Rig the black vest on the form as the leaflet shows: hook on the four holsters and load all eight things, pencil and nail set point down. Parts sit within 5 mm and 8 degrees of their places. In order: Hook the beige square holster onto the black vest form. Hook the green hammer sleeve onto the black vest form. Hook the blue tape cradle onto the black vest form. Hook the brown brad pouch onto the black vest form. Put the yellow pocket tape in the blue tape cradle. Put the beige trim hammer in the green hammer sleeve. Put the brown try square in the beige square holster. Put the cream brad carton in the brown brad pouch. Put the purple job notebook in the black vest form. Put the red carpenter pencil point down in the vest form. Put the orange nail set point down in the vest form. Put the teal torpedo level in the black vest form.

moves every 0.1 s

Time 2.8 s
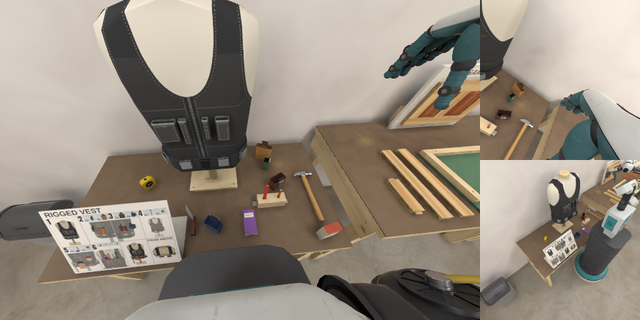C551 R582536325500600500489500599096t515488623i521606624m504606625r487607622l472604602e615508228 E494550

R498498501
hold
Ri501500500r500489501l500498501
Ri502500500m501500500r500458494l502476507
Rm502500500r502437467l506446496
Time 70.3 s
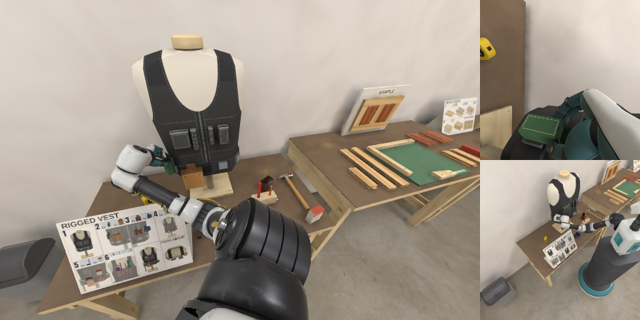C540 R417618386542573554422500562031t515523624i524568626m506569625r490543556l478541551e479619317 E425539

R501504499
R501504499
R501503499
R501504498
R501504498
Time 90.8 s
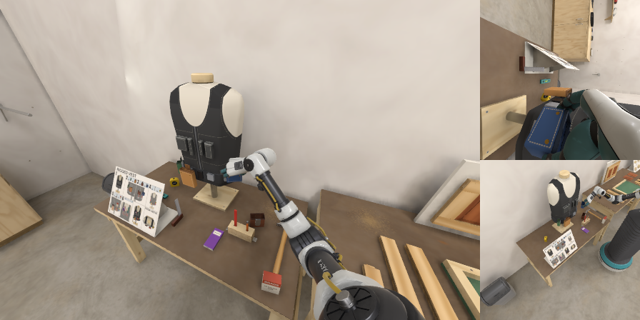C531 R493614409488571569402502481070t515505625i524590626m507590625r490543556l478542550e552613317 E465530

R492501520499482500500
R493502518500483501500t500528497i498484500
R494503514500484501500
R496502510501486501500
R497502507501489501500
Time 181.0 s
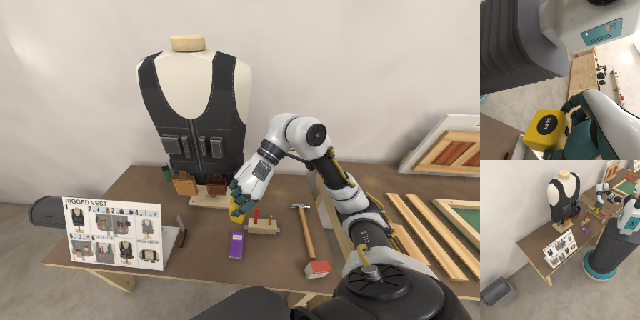C540 R501591315452587511469495405037t516512624i516584626m506545562r490543556l478541551e581599308 E475539

R500501510500502500500
R502503522501504501500
R504506535501507501500
R506508543502509502500
R507509549502510502500
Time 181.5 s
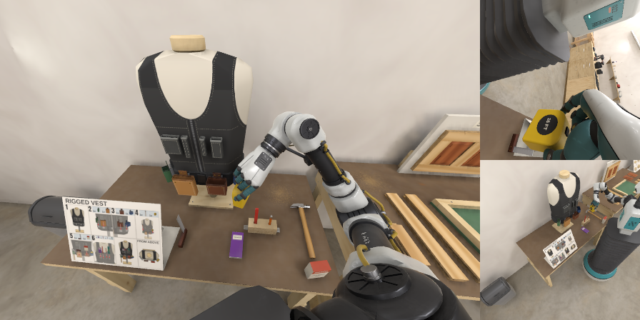C540 R503594331452586518459496409037t516512624i516584626m506545562r490543556l478541551e582599308 E475539

R507510550503510503500
R506510551503510504500
R507511551503510504500
R506512550504510504500t502527495
R504514548504510504500
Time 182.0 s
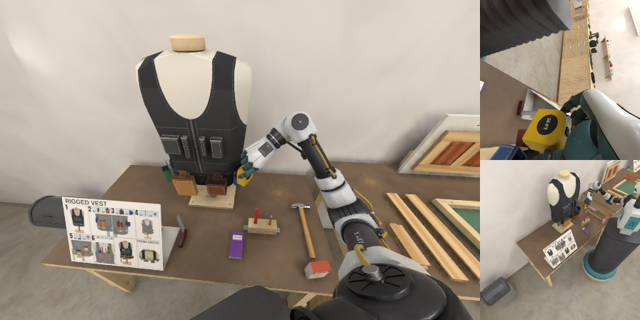C540 R506602359450581530444496417037t516512624i516584626m506545562r490543556l478541551e577602309 E475539

R502513542504509504500
R499513535504508503500
R497512526504507502500
R495509517503505502500
R496504508
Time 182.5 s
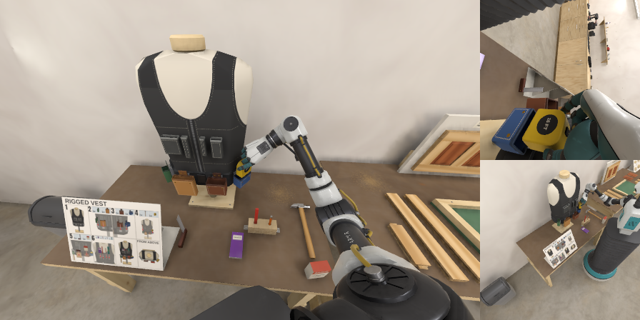C540 R506609374450577539435497424037t516512624i516584626m506545562r490543556l478541551e570605310 E475539

hold
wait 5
R499497498
hold
hold
R500497498
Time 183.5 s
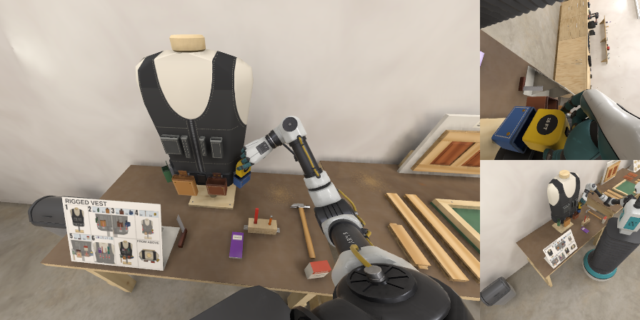C540 R505609374450577540435497424037t516512624i516584626m506545562r490543556l478541551e569605311 E475539

hold
hold
R499498499501500500500
R497499501502499501500
R496501501
R497502501
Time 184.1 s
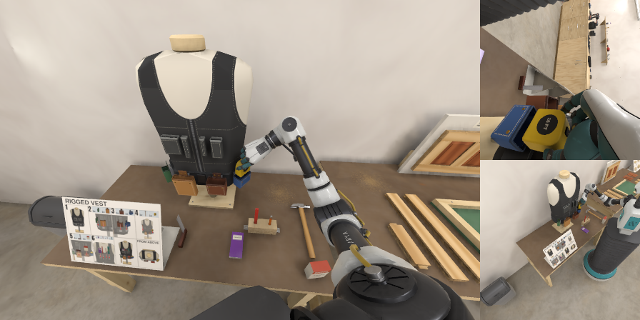C540 R505609375449576540436498423037t516512624i516584626m506545562r490543556l478541551e568606311 E475539

R499503500
R500503499
R499504499
R499503499
R499503498
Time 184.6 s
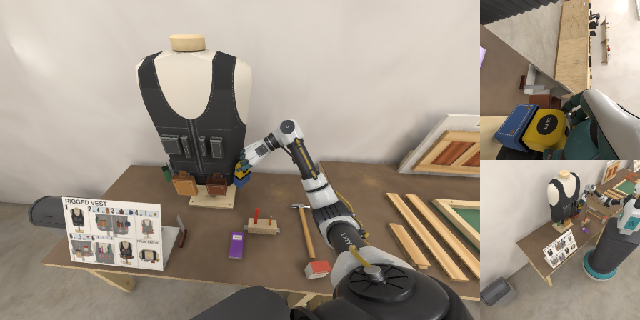C540 R504612376449576540436498423037t516512624i516584626m506545562r490543556l478541551e567607310 E475539

R499503498
R499504498
R499504499
R499504499
R499503499
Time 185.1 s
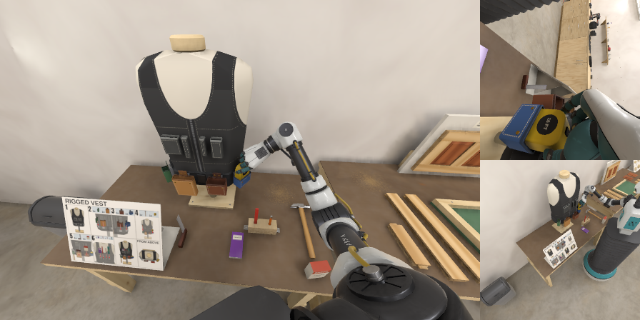C540 R504615376449576540436498423037t516512624i516584626m506545562r490543556l478541551e567608309 E475539

R500503498
R500503498
R500503498
R499503499
R499504499
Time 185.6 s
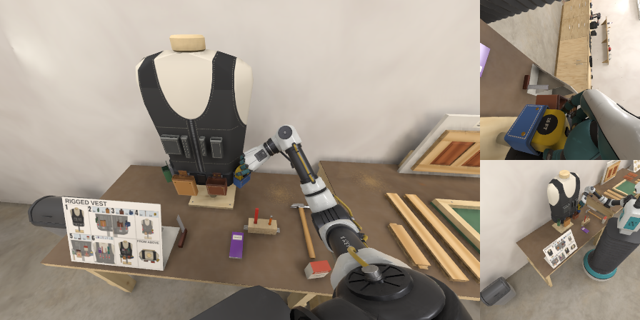C540 R504618376449576540436498423037t516512624i516584626m506545562r490543556l478541551e567609308 E475539

R499504499
R499504498
R499503498
R500503498
R500503499
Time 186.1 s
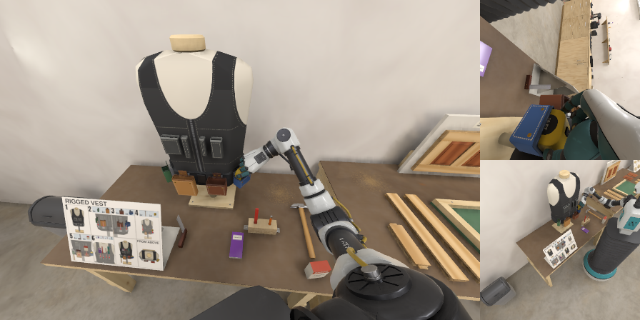C540 R504621376449576540436498423037t516512624i516584626m506545562r490543556l478541551e567610307 E475539

R499502499
hold
hold
hold
Rt501514499i500486499
Rt501500500i499500500
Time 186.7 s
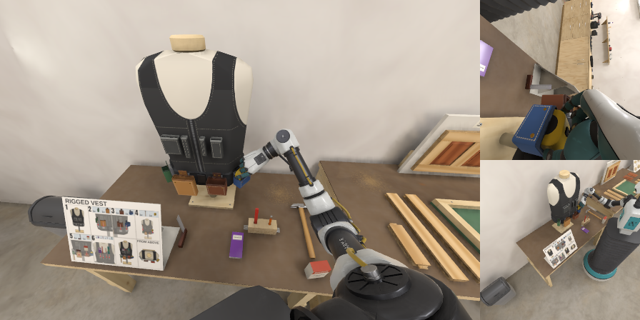C540 R504622376449576540436498423038t516512624i516584626m506545562r490543556l478541551e566611307 E475539

Rt500498500i500502500
Rt500496500i501504500
Rt499488500i500509500m500499503r500499502l500499501
R500499499t499487500i499506500m500498507r501497503l501498505
Rt499493500m500498507r500498506l500499504
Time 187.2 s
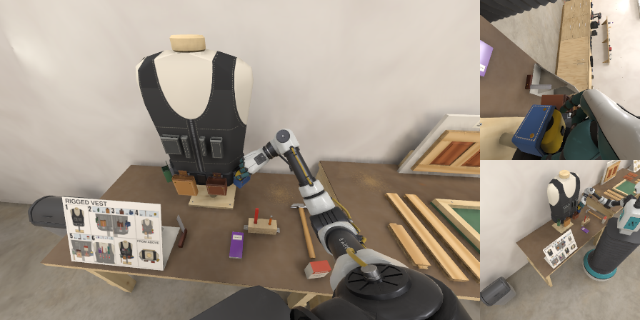C540 R504622376449576540436498423052t515501625i515593626m506544566r490541558l478540552e566611307 E475539

Rt500500499m500500506r500499504l500499503
Rt500502500m500501505l501499504
Rr500500502l501499504
Rm500500502r500500502
R500498498t500501500r500500502
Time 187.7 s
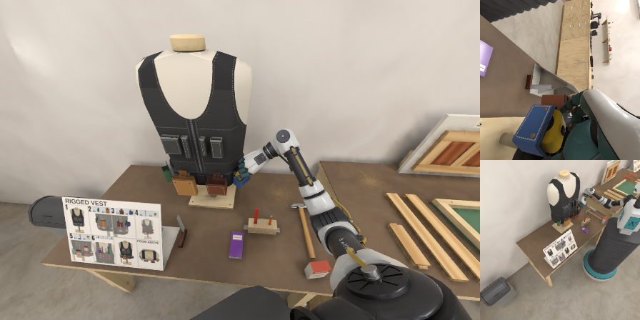C540 R504622376449576540436498423053t515500624i515593626m506544573r490540563l479539559e566611307 E475539

R501495497m500500501r500500502l500500501
R504491494r500500502
R506487493r500500502
R508486492
R508486491
